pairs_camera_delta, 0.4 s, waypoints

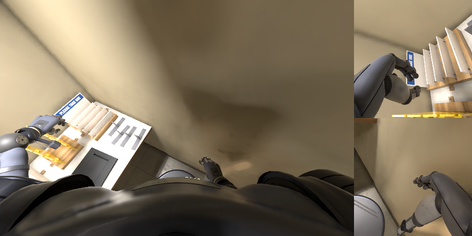R 140 291 624, -11 54 83, -9 -84 54, 96, tips 15 -12 123, 21 106 124, 4 106 125, -13 107 122, -28 104 102. L -609 49 610, -41 27 87, -15 92 -36, 16, tips 15 -33 123, 23 -64 125, 6 -65 124, -10 -40 65, -21 -39 59. Base. Camera 1584, 0 -50 -87

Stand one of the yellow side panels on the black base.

R: position x=+0 y=+0 z=+0 index index_x=+0 index_y=+0 index_z=+0 ring ring_x=+0 ring_y=+0 ring_z=+0 | L: position x=-76 y=+26 z=+15 rotation rx=+0.4 ry=-5.7 rz=+16.5 grip=-10 thumb thumb_x=+0 thumb_y=-4 thumb_z=-1 index index_x=+0 index_y=+5 index_z=-1 middle middle_x=+0 middle_y=+4 middle_z=+0 ring ring_x=+0 ring_y=+0 ring_z=+0 little little_x=+0 little_y=+0 little_z=+0 | base forward=+0 left=+0 turn_left=+0.0
